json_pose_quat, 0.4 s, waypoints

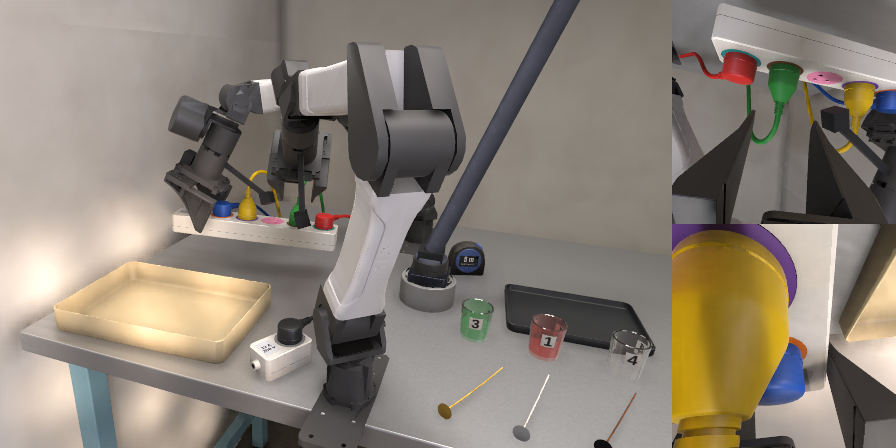R 443 33 98, 44 13 -89, -22 98 3, 62. L 247 36 178, 28 -72 -63, 95 31 7, 51. Camera -68 803 424, 28 -90 -34, -95 -31 4
{"right": {"position": [0.443, 0.033, 0.098], "rotation": [0.232, -0.104, 0.966, 0.040], "gripper": 0.062}, "left": {"position": [0.247, 0.036, 0.178], "rotation": [0.364, 0.542, 0.724, -0.224], "gripper": 0.051}}

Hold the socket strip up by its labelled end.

{"right": {"position": [0.442, 0.033, 0.098], "gripper": 0.052}, "left": {"position": [0.249, 0.030, 0.170], "rotation": [0.360, 0.541, 0.728, -0.220]}}
